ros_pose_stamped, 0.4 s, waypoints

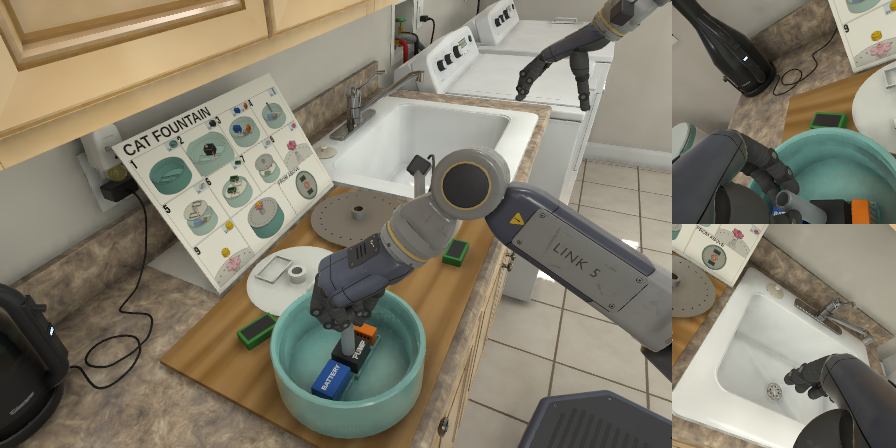R 404 -48 1145, 0 0 -100, 100 0 0, 96, tips 15 -12 123, 21 106 124, 4 106 125, -13 107 122, -28 104 102. L 440 540 1034, 5 3 -100, -75 -65 -6, 9, tips 14 -36 124, 24 -62 125, 6 -59 125, -10 -43 56, -22 -42 51. Base. Camera 198 817 1441, 55 -60 -58, -77 -64 -6
right_pose: {position: {x: 0.4040, y: -0.0483, z: 1.1455}, orientation: {x: 0.707, y: 0.707, z: 0.001, w: 0.001}}
right_gripper: {position: 0.0960}
right_thumb: {thumb_x: 0.0149, thumb_y: -0.0120, thumb_z: 0.1231}
right_index: {index_x: 0.0211, index_y: 0.1057, index_z: 0.1242}
right_middle: {middle_x: 0.0039, middle_y: 0.1063, middle_z: 0.1253}
right_ring: {ring_x: -0.0125, ring_y: 0.1067, ring_z: 0.1216}
right_little: {little_x: -0.0282, little_y: 0.1044, little_z: 0.1022}
left_pose: {position: {x: 0.4405, y: 0.5396, z: 1.0342}, orientation: {x: -0.909, y: 0.415, z: -0.018, w: 0.025}}
left_gripper: {position: 0.0089}
left_thumb: {thumb_x: 0.0145, thumb_y: -0.0362, thumb_z: 0.1239}
left_index: {index_x: 0.0235, index_y: -0.0617, index_z: 0.1253}
left_middle: {middle_x: 0.0056, middle_y: -0.0586, middle_z: 0.1247}
left_ring: {ring_x: -0.0101, ring_y: -0.0432, ring_z: 0.0558}
left_little: {little_x: -0.0219, little_y: -0.0420, little_z: 0.0506}
base: {forward: 0.0000, left: 0.0000, turn_left: 0.000}

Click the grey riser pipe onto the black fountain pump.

right_pose: {position: {x: 0.4040, y: -0.0484, z: 1.1454}, orientation: {x: 0.707, y: 0.707, z: 0.001, w: 0.001}}
left_pose: {position: {x: 0.4408, y: 0.5396, z: 1.0334}, orientation: {x: -0.909, y: 0.415, z: -0.018, w: 0.025}}
left_gripper: {position: 0.0195}
left_thumb: {thumb_x: 0.0144, thumb_y: -0.0303, thumb_z: 0.1239}
left_index: {index_x: 0.0237, index_y: -0.0680, index_z: 0.1254}
left_middle: {middle_x: 0.0056, middle_y: -0.0654, middle_z: 0.1248}
left_ring: {ring_x: -0.0102, ring_y: -0.0423, ring_z: 0.0577}
left_little: {little_x: -0.0217, little_y: -0.0410, little_z: 0.0525}
base: {forward: -0.0001, left: 0.0000, turn_left: 0.000}
